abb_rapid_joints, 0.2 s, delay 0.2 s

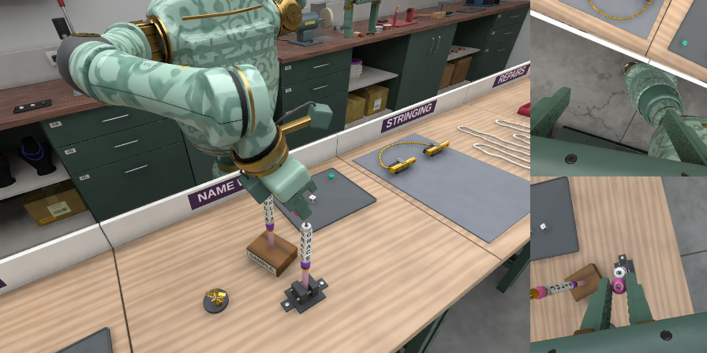R joints 103 35 -103 56 -84 90 -92, 618 -238 262, 6 42 -91, 99 -15 0, 18. L joints 22 133 0 130 162 -93 56, 283 350 395, 0 0 -100, 0 -100 0, 110. Torso joints 371. Base. Camera 858 -472 564, -65 48 -59, 63 78 -7
T_ROB_R: MoveAbsJ [103.1,34.8,-102.6,55.8,-84.1,89.9,-91.6], vmax, fine, tool0;
T_ROB_R: g_MoveTo 17.7;
T_ROB_L: MoveAbsJ [21.9,133.4,-0.4,130.5,161.9,-92.6,56.3], vmax, fine, tool0;
T_ROB_L: g_MoveTo 110.0;
Set_torso [371.5];
Set_base [0.0,0.0,0.0];

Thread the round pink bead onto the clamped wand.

T_ROB_R: MoveAbsJ [102.5,33.8,-102.3,56.0,-84.1,88.9,-90.1], vmax, fine, tool0;
T_ROB_R: g_MoveTo 13.0;
Set_base [-0.1,-0.2,0.0];
